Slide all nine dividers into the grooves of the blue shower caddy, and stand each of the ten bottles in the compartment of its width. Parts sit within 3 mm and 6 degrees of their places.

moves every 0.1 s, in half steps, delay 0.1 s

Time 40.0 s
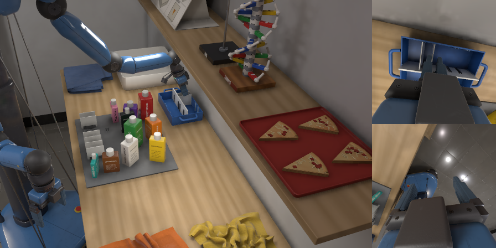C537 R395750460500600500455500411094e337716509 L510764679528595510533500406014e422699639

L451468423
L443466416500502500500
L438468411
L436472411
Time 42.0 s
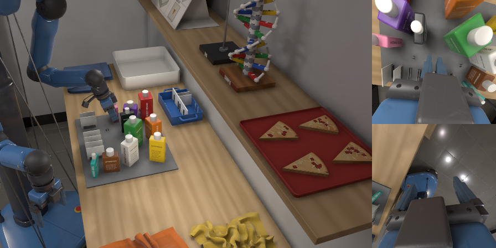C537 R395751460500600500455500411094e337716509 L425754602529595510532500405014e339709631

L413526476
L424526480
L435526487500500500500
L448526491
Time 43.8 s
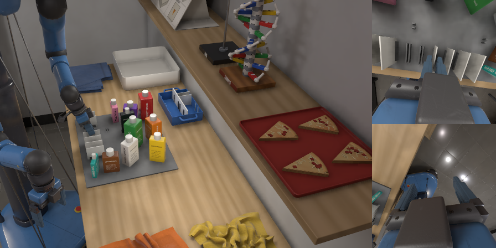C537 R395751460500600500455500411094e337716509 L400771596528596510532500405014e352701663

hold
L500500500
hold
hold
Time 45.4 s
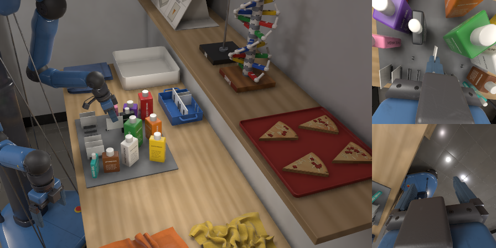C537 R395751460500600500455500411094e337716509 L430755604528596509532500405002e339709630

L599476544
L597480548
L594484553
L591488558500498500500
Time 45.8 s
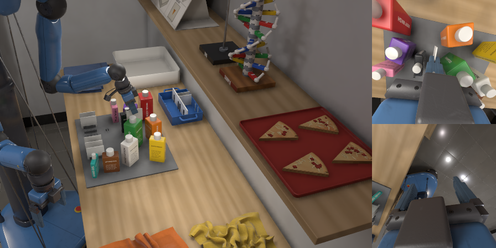C537 R395751460500600500455500411094e337716509 L452751614528596509531500405002e357716617

L588492562
L584494567
L583496571
L581500572
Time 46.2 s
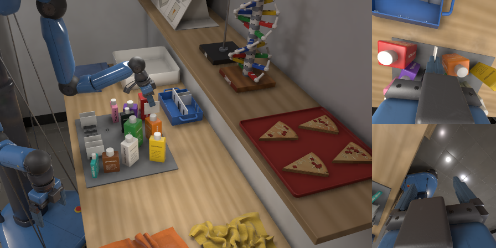C537 R395751460500600500455500411094e337716509 L472749629527596509532500405002e378718615

L581502572
L581504573
L581504573
L583506569
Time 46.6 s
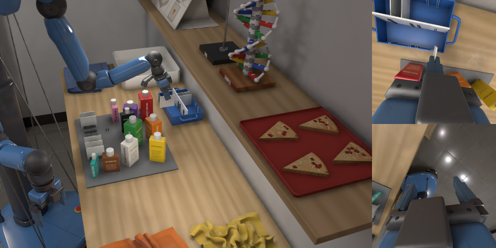C537 R395751460500600500455500411094e337716509 L490750645527596509532500405002e397714620

L582506565
L579508562
L574508552
L560506541
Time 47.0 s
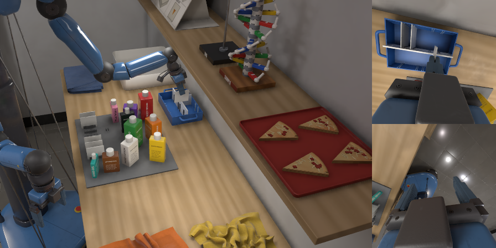C537 R395751460500600500455500411094e337716509 L508751660527596509532500405002e414707628

L545506527
L527504516
L513502508
hold
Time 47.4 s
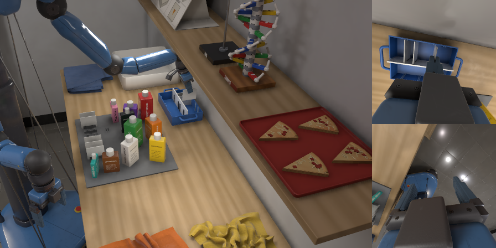C537 R395751460500600500455500411094e337716509 L517752666528596509532500405002e425700633

L500500500500498500500
hold
hold
hold
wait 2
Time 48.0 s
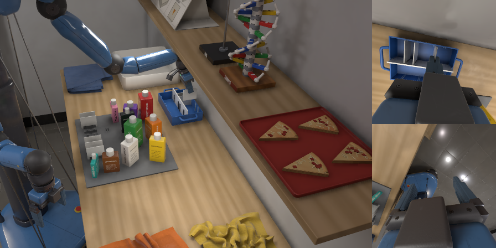C537 R395751460500600500455500411094e337716509 L517753666528596510533500406002e425699633

L500508498
L500516498
L498520498
L496522499
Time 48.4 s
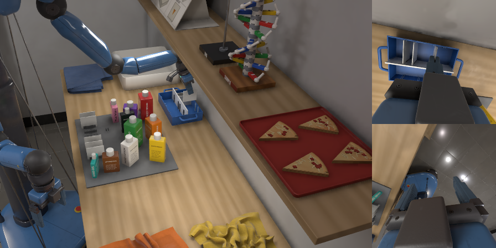C537 R395751460500600500455500411094e337716509 L517755665528596510533500406002e425699633

L496522499
L498520500
L500518500
L500518500
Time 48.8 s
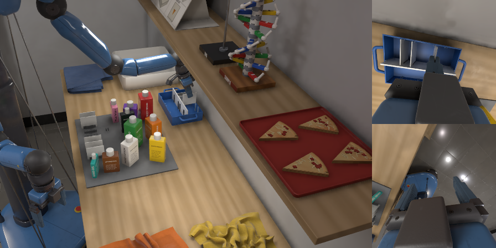C537 R395751460500600500455500411094e337716509 L516760665528596510533500406002e425700633

L500524500
L500532500
L500536500
L500538500
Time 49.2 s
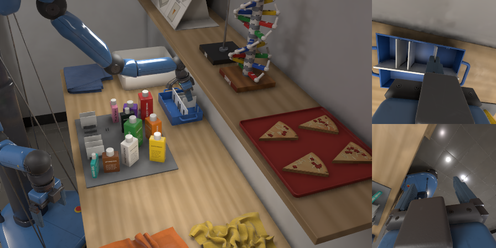C537 R395751460500600500455500411094e337716509 L516766665527596510533500406002e425699633

L500530500
L500518500500500500512
L500508500
hold
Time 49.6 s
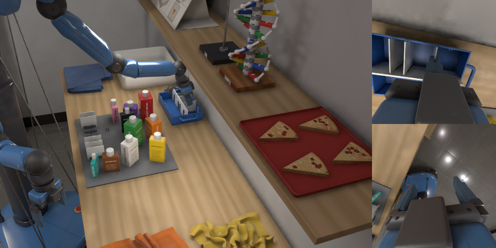C537 R395751460500600500455500411094e337716509 L517772665527596510533500406002e427698634

hold
hold
hold
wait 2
L500484500
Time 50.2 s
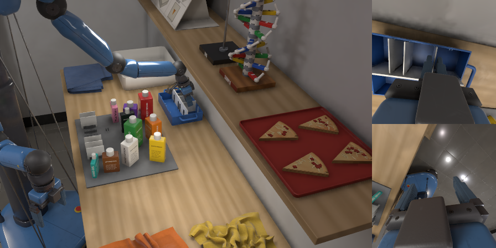C537 R395751460500600500455500411094e337716509 L517772665527596510533500406014e427698634

L500468500
L495464497
L490468491
L474468476
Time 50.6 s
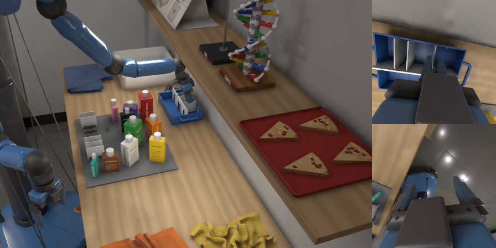C537 R395751460500600500455500411094e337716509 L516766665528596510533500406014e425699633

L452468457
L435468442
L426468433500502500500
L422472432
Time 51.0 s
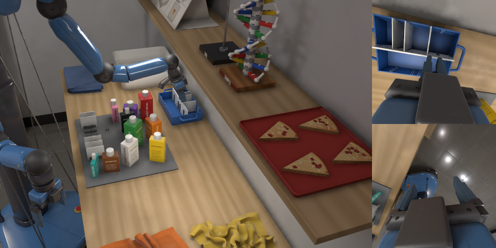C537 R395751460500600500455500411094e337716509 L505759655528596510533500406014e414707627

L421474430
L421474430500500500500
L420476432
L418476433
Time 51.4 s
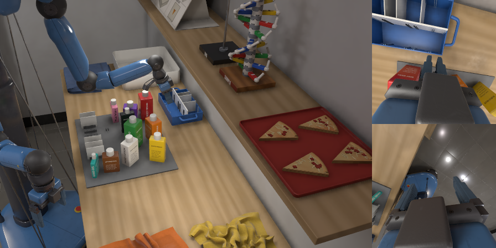C537 R395751460500600500455500411094e337716509 L488752640529595510532500405014e397714620

L416478435
L414480435
L412484438
L411488440
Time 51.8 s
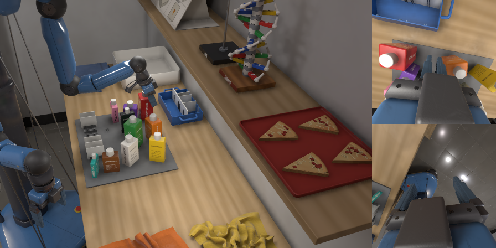C537 R395751460500600500455500411094e337716509 L469748625529595510532500405014e379717615

L409492442
L407498443
L406506445
L406512447
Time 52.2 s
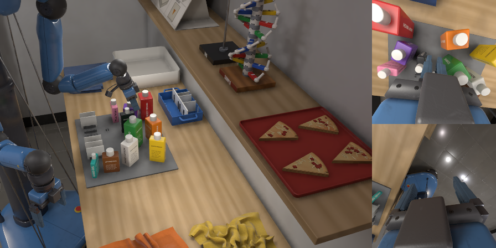C537 R395751460500600500455500411094e337716509 L449746613528595510532500405014e360717616

L408518447500502502500
L410524446
L410530448
L413532452
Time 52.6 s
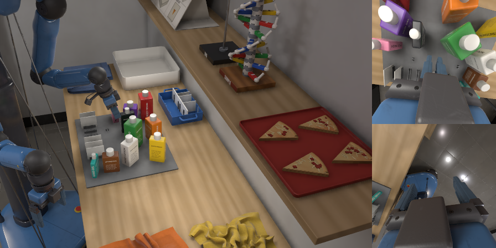C537 R395751460500600500455500411094e337716509 L429750601528595510532501405014e344712628

L417534453
L424536456498502500500
L428536459
L442534467
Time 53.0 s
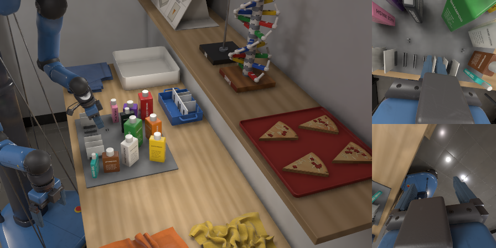C537 R395750460500600500455500411094e337716509 L411758591528595510531500405014e346707649

L460530476
L479524485
L493516493
L498508498
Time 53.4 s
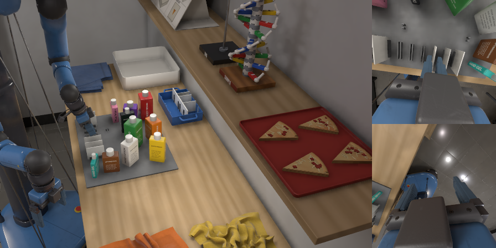C537 R395751460500600500455500411094e337716509 L404763587528595509531500405014e357706656

hold
hold
L500500500
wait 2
L500514500
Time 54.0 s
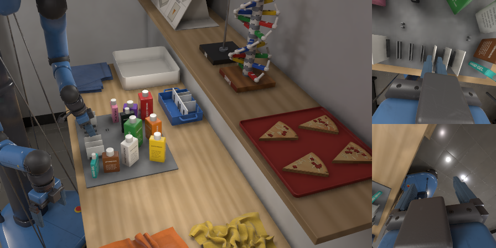C537 R395751460500600500455500411094e337716509 L403764587528596509531500405014e357706656

L502528500
L502532500
L500530500500500500486
L500520500
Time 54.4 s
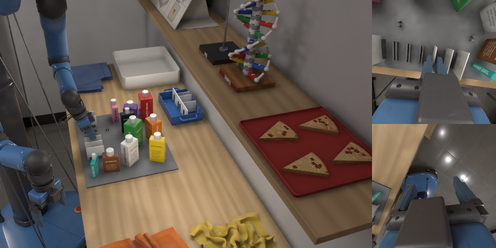C537 R395751460500600500455500411094e337716509 L404770587528596509531500405014e357707655

hold
L500500500
hold
hold
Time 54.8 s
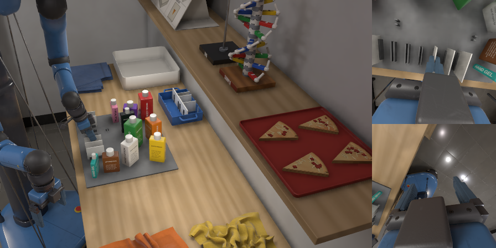C537 R395751460500600500455500411094e337716509 L404772587528596509531500405003e357707655

hold
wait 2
L500484500
L500470500
L505468503
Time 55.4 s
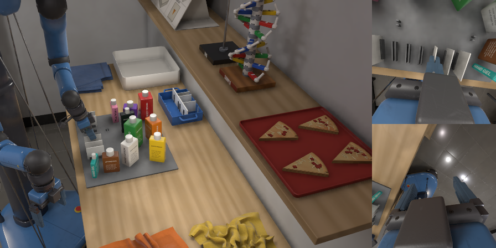C537 R395751460500600500455500411094e337716509 L404769587528596509531500405002e357707655

L516474510
L540474522
L565474534
L578474542
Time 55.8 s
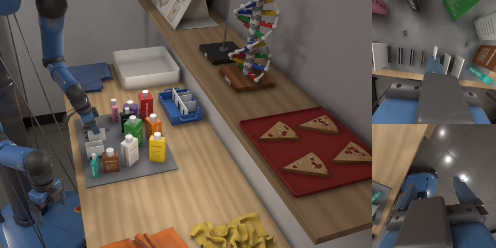C537 R395750460500600500455500411094e337716509 L410763590527596509531500405002e351706652

L583474545
L587474546500498498500
L592476549
L594478553
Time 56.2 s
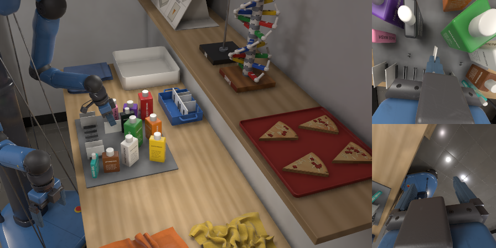C537 R395750460500600500455500411094e337716509 L428758600528596509532499405002e341710634

L596478555
L596478553
L594480553
L594484553
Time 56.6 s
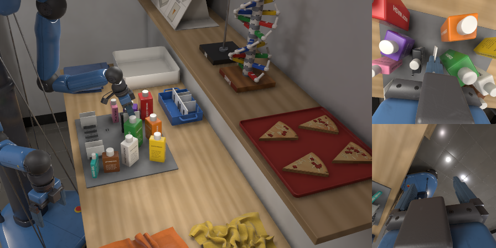C537 R395751460500600500455500411094e337716509 L449753612528596509532499405002e353715618

L592488553
L593492555
L593496557
L591500558
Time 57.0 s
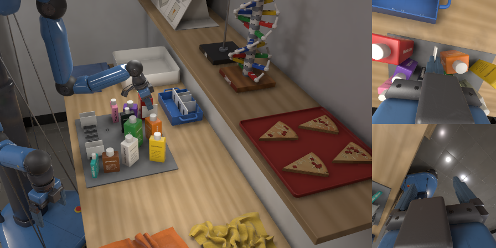C537 R395751460500600500455500411094e337716509 L470751624528596509532499405002e374718615

L589502558
L589500560502498500500
L589496560
L589496558
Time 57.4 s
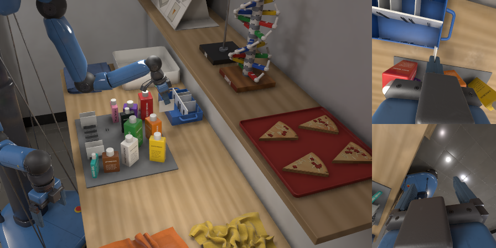C537 R395751460500600500455500411094e337716509 L490751638527596510532500405002e395715618

L591496558
L586498554
L580502551
L568504541
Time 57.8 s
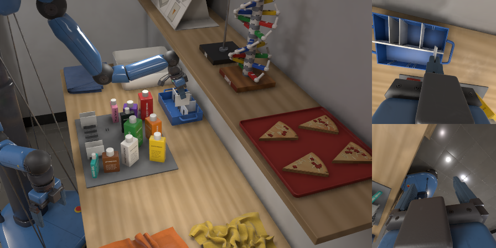C537 R395751460500600500455500411094e337716509 L509751650527596510533500405002e414707625

L552506532
L534506521
L518504511
L507500503
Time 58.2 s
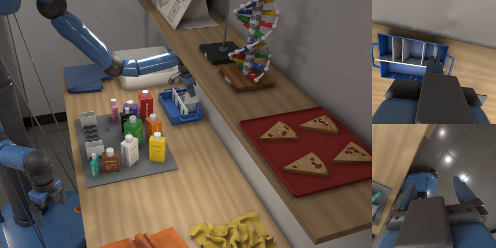C537 R395751460500600500455500411094e337716509 L520753657527596510533500405002e426700629

hold
L500498500
L500500500
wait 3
L500508500
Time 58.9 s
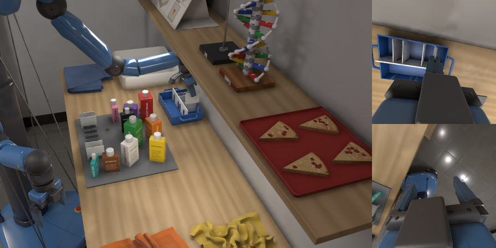C537 R395751460500600500455500411094e337716509 L520753657528596510533500405002e427699630

L500516500
L498522498
L496522499
L496520499
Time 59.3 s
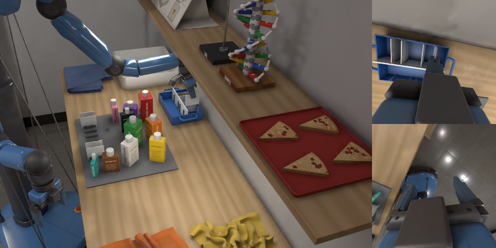C537 R395751460500600500455500411094e337716509 L520756657528596510533500405002e427699630

L496520499
L498518500
L500518500
L500524500
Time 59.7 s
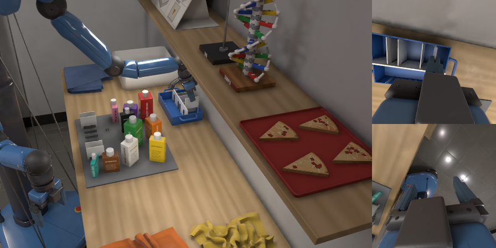C537 R395751460500600500455500411094e337716509 L519760657528596510533500405002e426699630

L500532500
L502538500
L500538500
L500528500
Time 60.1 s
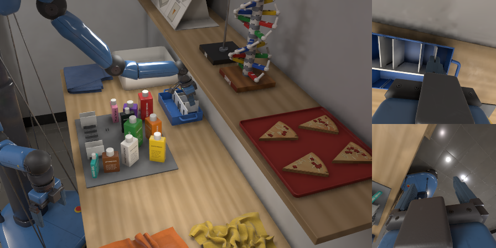C537 R395751460500600500455500411094e337716509 L520768657528596510533500405002e427698630

L500520500500500498512
hold
hold
hold
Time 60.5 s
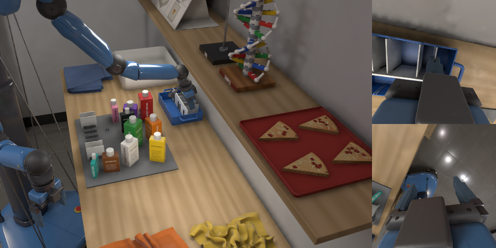C537 R395750460500600500455500411094e337716509 L520772657528595510533500406002e428698630

hold
hold
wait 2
L498484500
L498468500
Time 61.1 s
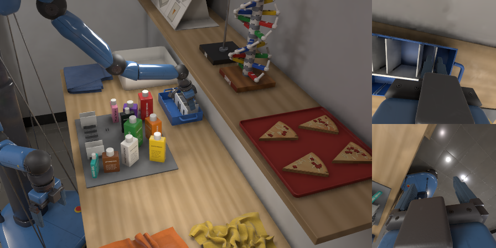C537 R395751460500600500455500411094e337716509 L520772657528595510533500405014e428698630

L497466496500500502500
L490468491
L470468479498500502500
L449468462497500505500
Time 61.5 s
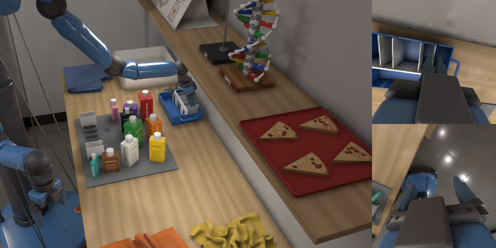C537 R395751460500600500455500411094e337716509 L519765656528596510533500405014e426700629

L431468449497500507500
L419468441499500506500
L415468439499500506500
L413470440497500507500
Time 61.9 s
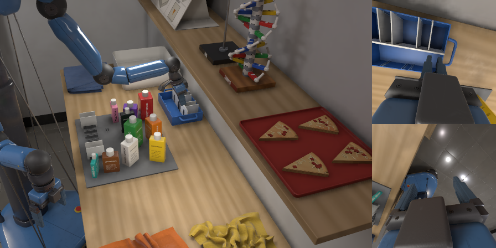C537 R395751460500600500455500411094e337716509 L504758646524597509533500406014e412708624

L411474442497500507500
L409476444497500507500
L407476445497500507500
L406478447497500507500
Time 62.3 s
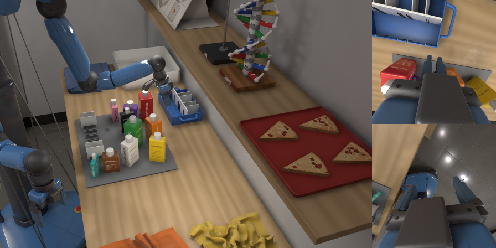C537 R395751460500600500455500411094e337716509 L485752633520598507533500405014e397715618

L404482449497502507500
L403486452497502507500
L403492452497500509500
L402496450
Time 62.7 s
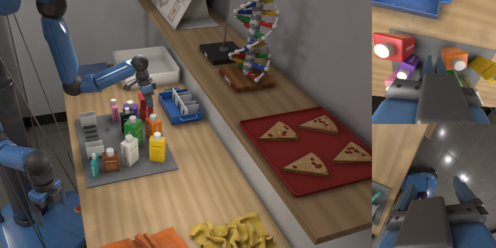C537 R395751460500600500455500411094e337716509 L464747622516599505532500405014e380717615

L404500447499500506500
L406506445497500509500
L407512441497500509500
L410518438497500507500
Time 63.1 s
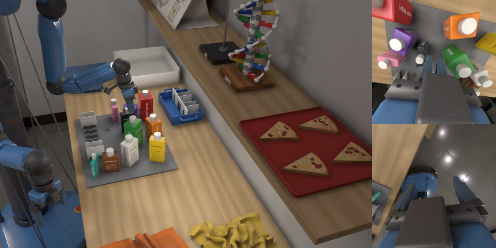C537 R395751460500600500455500411094e337716509 L443747610511599504532500405014e362717616

L416524435495502507500
L417528431495502507500
L423532428497500507500
L427536427497500507500
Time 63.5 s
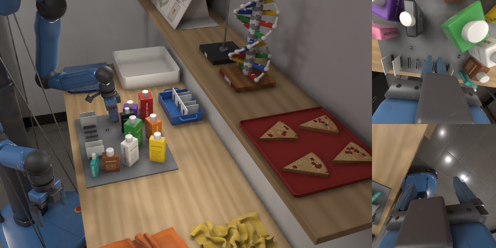C537 R395751460500600500455500411094e337716509 L424752596507600502531500405014e349714625

L433536430497500507500
L443536439497500507500
L457532452497500507500
L472528466497500507500
